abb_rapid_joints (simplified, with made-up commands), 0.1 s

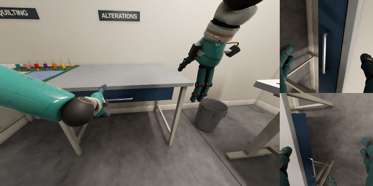R joints 129 71 -125 125 63 -49 -88, 494 -215 866, 41 0 -91, -91 0 -41, 126, tips 0 -75 145, 12 74 146, -12 74 146. L joints 83 43 -103 98 -7 -72 -60, 600 125 732, 89 0 -45, 45 -1 89, 126, tips 0 75 145, 12 -71 147, -12 -71 147. Torso joints 430. Base. Head -6 29. Camera 193 -9 991, 87 -9 -48, -10 -100 0
T_ROB_R: MoveAbsJ [128.8,70.7,-125.0,125.5,62.8,-48.8,-88.1], v10, fine, tool0;
T_ROB_R: g_MoveTo 126.1;
T_ROB_R: Set_thumb [0.0,-75.2,145.1];
T_ROB_R: Set_index [11.5,73.8,146.4];
T_ROB_R: Set_middle [-11.5,73.7,146.4];
T_ROB_L: MoveAbsJ [83.4,42.7,-103.3,98.4,-6.7,-71.7,-59.5], v10, fine, tool0;
T_ROB_L: g_MoveTo 126.1;
T_ROB_L: Set_thumb [0.0,74.6,145.5];
T_ROB_L: Set_index [11.5,-70.8,147.1];
T_ROB_L: Set_middle [-11.5,-70.7,147.1];
Set_torso [429.6];
Set_base [0.0,0.0,0.0];
Set_head [-5.6,28.6];

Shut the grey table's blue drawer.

T_ROB_R: MoveAbsJ [129.1,71.7,-125.2,126.3,62.2,-49.0,-88.0], v40, fine, tool0;
T_ROB_R: Set_thumb [0.0,-75.3,145.1];
T_ROB_R: Set_index [11.5,74.0,146.8];
T_ROB_R: Set_middle [-11.5,73.4,146.9];
T_ROB_L: MoveAbsJ [83.7,45.0,-103.4,102.8,-6.3,-73.6,-60.1], v200, fine, tool0;
T_ROB_L: Set_thumb [0.0,75.8,145.7];
T_ROB_L: Set_index [11.5,-73.7,146.2];
T_ROB_L: Set_middle [-11.5,-73.6,146.2];
Set_base [0.1,0.0,0.0];
